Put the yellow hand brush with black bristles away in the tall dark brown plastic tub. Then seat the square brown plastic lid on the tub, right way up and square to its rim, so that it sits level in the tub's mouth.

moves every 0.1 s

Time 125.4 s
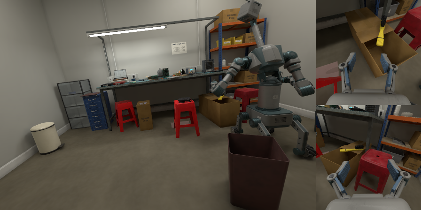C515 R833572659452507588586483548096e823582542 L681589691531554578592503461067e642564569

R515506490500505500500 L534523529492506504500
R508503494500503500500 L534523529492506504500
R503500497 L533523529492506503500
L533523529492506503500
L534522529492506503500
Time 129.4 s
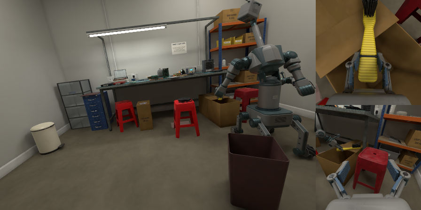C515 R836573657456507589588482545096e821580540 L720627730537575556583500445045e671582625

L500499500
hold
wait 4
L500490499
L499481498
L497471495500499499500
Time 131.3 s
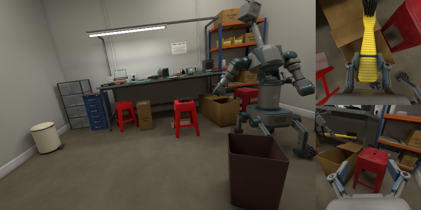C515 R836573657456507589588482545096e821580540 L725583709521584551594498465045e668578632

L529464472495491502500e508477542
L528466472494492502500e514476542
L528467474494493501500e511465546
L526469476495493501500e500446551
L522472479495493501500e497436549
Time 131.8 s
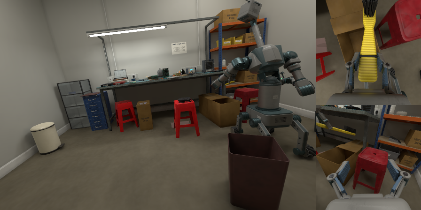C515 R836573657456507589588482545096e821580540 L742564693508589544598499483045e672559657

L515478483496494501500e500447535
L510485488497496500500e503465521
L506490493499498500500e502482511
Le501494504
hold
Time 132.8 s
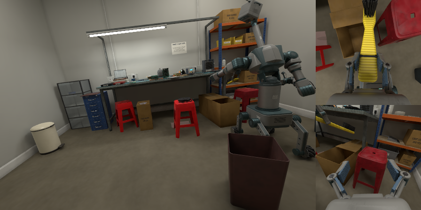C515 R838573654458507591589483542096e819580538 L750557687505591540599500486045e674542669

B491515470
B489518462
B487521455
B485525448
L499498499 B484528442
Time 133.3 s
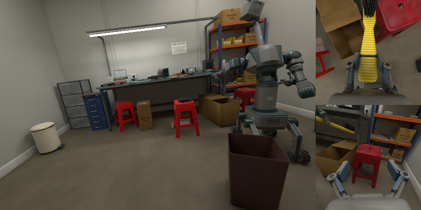C515 R840573634474507596595483527096e804580523 L759557681512591539595500470045e680542675

B482531436
B481533431
B480535426
B479536423
B479537421
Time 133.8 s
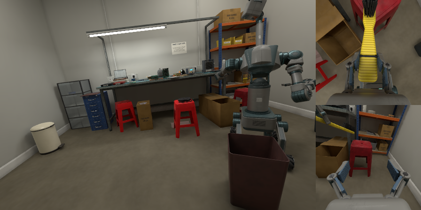C515 R837573600502507600598483500096e773580504 L772557668522591534583500445045e694542684

R499498500 B478539420
B478539419
B478539419
B479538420
B479537422
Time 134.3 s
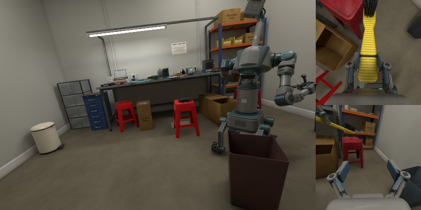C515 R822573565532507594594483470096e732580493 L781557650532591526562500422045e712542688

B479536425
B480534429
B482532433
B483530439
B484527444
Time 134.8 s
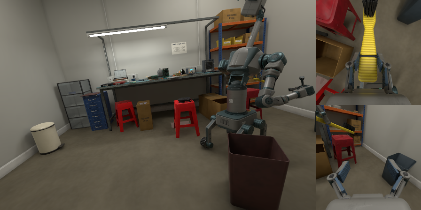C515 R802573541555507583583483447096e696580495 L785557633537591517540500408045e729542688

B486523451
B488519458
B490516465
B492513473
B495509482
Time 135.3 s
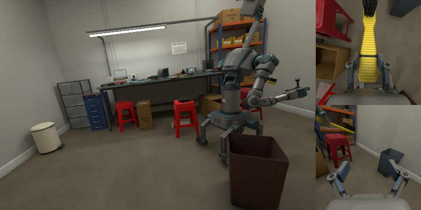C515 R789573530566507575574482436096e676580500 L784557624539591511527500404045e738542685

B497504490
B498501496
B494500498
B486500496
B478501493
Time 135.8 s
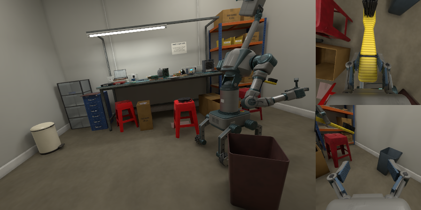C515 R784573527568507573573483434096e670580499 L781557621539591510525500403045e737542683

B471502491
B464502489
B457502486
B451502484
B445503482
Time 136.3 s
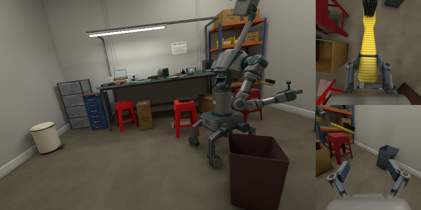C515 R760573515571507570570483430096e647580494 L762557609540591508520500402045e722542675

B441503481
B437503479
B434504478
B432504478
B430504477
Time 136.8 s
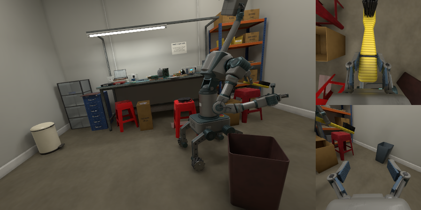C515 R720573500577507564564483425096e607580488 L730557593541591505512500401045e696542662

B429504477
B430504477
B431503477
B433503478
B436503479
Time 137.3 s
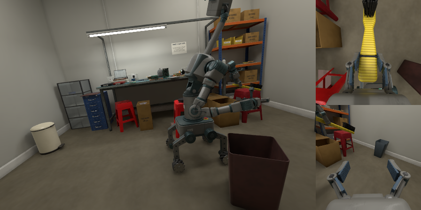C515 R677573486582507557557483420096e563580485 L695557579541591502503500400045e667542651

B440504480
B445503482
B449503483
B455502485
B462502487
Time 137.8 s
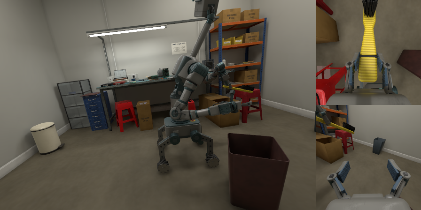C515 R644573479586507551552482416096e528580485 L668557570541591499497500400045e644542643

B469501490
B475501492
B483501495
B491500497
B497498498
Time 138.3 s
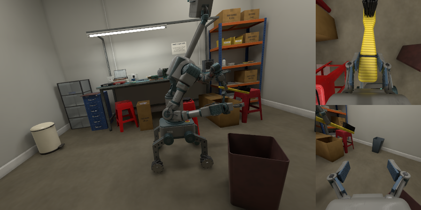C515 R632573477587507549550482415096e514580486 L658557568541591498495500400045e634542641

B499492496
B497482491
B495471485
B493462481
B491454477
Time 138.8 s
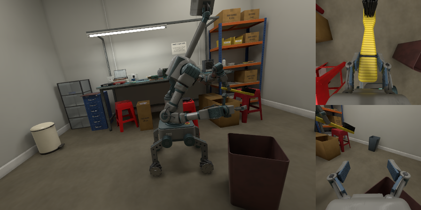C515 R626573458589507545545482413096e509580475 L656557547541591495489500401045e636542624

B489447473
B488443469
B487439467
B487437466
B486435465
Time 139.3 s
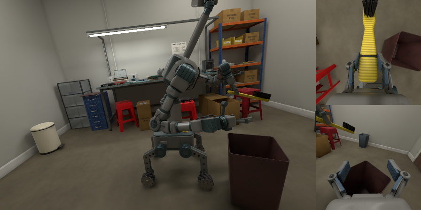C515 R606573414594507533534483408096e493580446 L647557499540591491477500403045e636542580

B486435465
B487437467
B488441469
B489446471
B490453475
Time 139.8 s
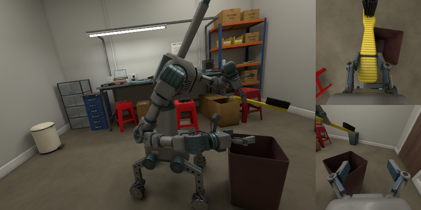C515 R580573373597507522523483404096e472580419 L631557452539591487466501406045e630542533

B492460479
B494469483
B496478488
B498488493
hold
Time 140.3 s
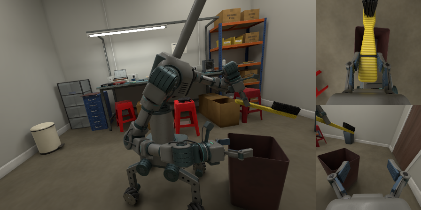C515 R569573358598507517518483403096e461580407 L624557435538591485461500408045e626542513

hold
hold
hold
hold
L495504499502500504500e502496499 B500500500
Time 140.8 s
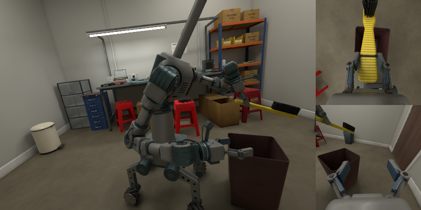C515 R569573359598507517518483403096e461580407 L624557436537592485461500408045e626542513

L490510499504501508500e503493500
L487514499505501511500e503493499
L486517499506501514500e502494498
L485520499507501516500e503493498
L484521499507500516500e504490498
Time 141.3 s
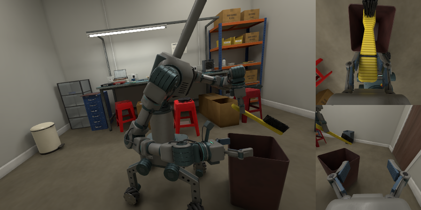C515 R569573359598507517518483403096e461580407 L617568434511599496459501409045e628538512

L487525498506500515500e503491498
L492530498506500514500e502494498
L498537498505500512500e498506496
L503542497504500510500e494516495
L506547497504500510500
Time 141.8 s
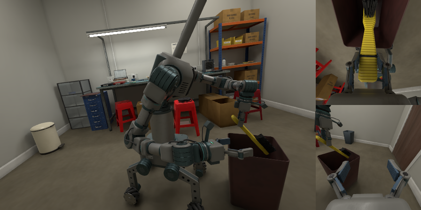C515 R569573359598507517518483403096e461580407 L615589432485599507459500409045e627539509

L508549497504500509500
L508551497503500507500
L507551498503500505500
L504551499502500503500
L502551499501500502500
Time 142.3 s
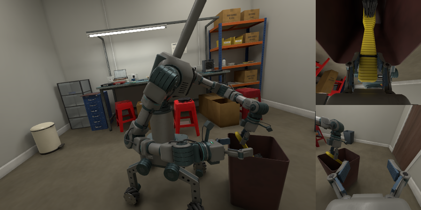C515 R569573359598507517518483403096e461580407 L619618431472595513459500409045e622551503

L502551500
L501551501
L500551501
L499549501
L499544501
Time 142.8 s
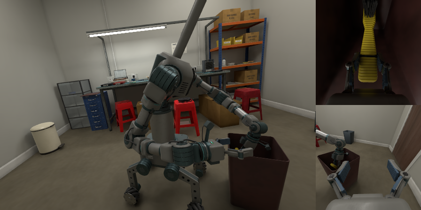C515 R569573359598507517518483403096e461580407 L619647431471595514459500409045e614561495

L498538501499500497500
L497531502498500496500
L495525502497501495500
L496520502498500495500
L496516502498500497500
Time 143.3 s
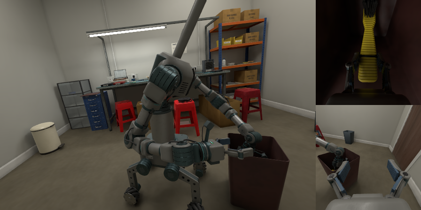C515 R569573359598507517518483403096e461580407 L618663432477597511459500409045e607568490

L497511502499500498500
L497506501499500498500
hold
L500499501
hold
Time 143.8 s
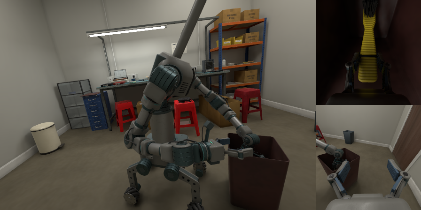C515 R569573359598507517518483403096e461580407 L617666432478597510459500409045e605569490

hold
L500498501500500500522
L501496501
L502489500
L504480499500500500500
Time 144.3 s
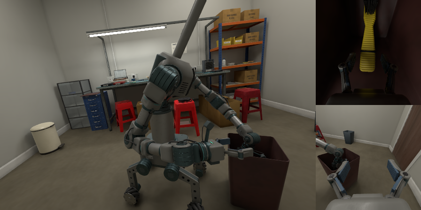C515 R569573359598507517518483403096e461580407 L617663432478597510459500409067e606569491

L505471498
L505464497499500499500
L505458497499500498500
L505454498499500498500
L505450498499500497500
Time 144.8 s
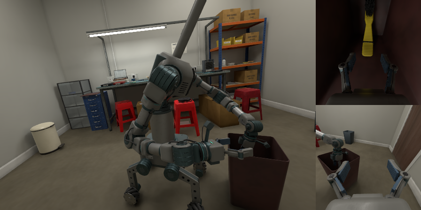C515 R569573359598507517518483403096e461580407 L621642430482598508459500409067e614561499

L505448498498500496500
L505447498498500496500
L505447498498500496500
L505447497497500494500
L506448497496500491500e514477508
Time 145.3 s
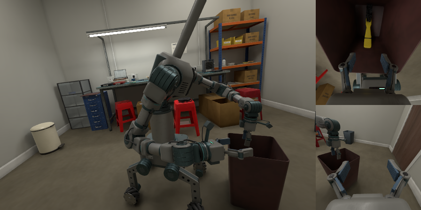C515 R569573359598507517518483403096e461580407 L624614429493600503459500409067e622550507

L508448497495500489500
L509449497494500487500
L510452503494500487500
L512457510494500487500
L514464520495499489500
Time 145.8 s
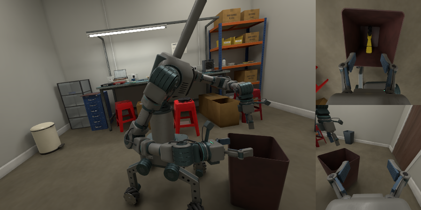C515 R569573359598507517518483403096e461580407 L629588431518598492459500409067e627538515

L515469529496499491500
L517474537497499492500
L518477542497499492500
L518478544498499493500e489482548
L518478545498499494500e486481548
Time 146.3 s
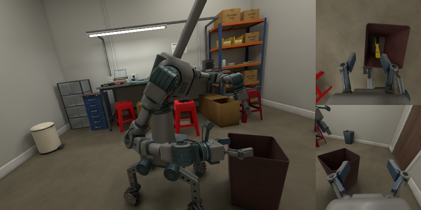C515 R569573359598507517518482403096e461580407 L639575453533593487461501408067e624529538

L518478545497498494500e481482548
L518479544497498493500
L518477543498499493500
L517478544498499493500
L518478544497499493500
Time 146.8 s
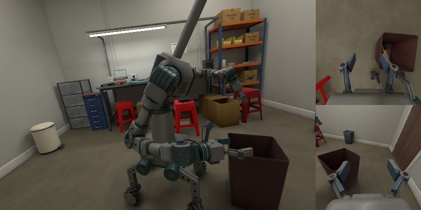C515 R569573359598507517518482403096e461580407 L648564478545588483463501407067e610520564

L517478544497499493500
L518478544497498493500
L518477543497498493500
L518477543498499493500
L517478544498499493500
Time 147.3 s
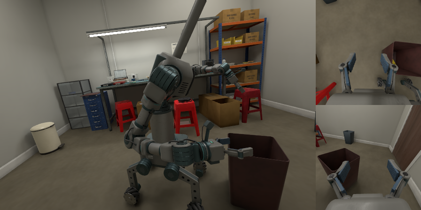C515 R569573359598507517518482403096e461580407 L658552503557580479465501406067e588510582

L517478544497498493500
L517478543497498493500
L515479538498499494500e474493510
L512482531498499495500
L509487522498499496500
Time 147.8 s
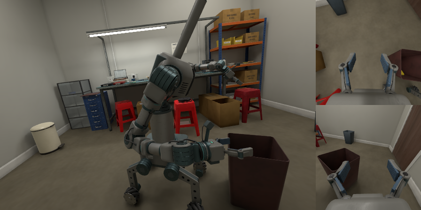C515 R569573359598507517518482403096e461580407 L666542524565572477467500405067e571504589

L505492514499499497500
L502495506
hold
hold
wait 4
L498498499
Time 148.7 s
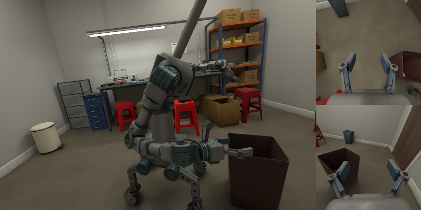C515 R569573359598507517518482403096e461580407 L668541526567571477468500405067e568503589

hold
hold
hold
B500501501
B499502505
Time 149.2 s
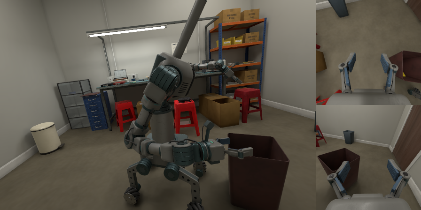C515 R570573360598507517518483403096e461580407 L667541527567571478468500405067e568503590

B498504511
B497507517
B496509522
B495511527
B494514533
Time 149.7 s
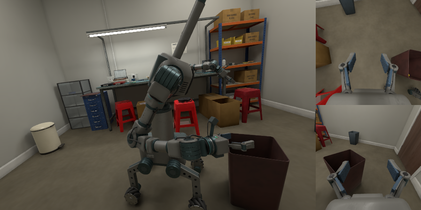C515 R577573371596507525526483405096e465580409 L661541545568571483476500403067e558503599

B493516538
L500499501 B492517543
R499498501 B491519548
B490521553
B489523557
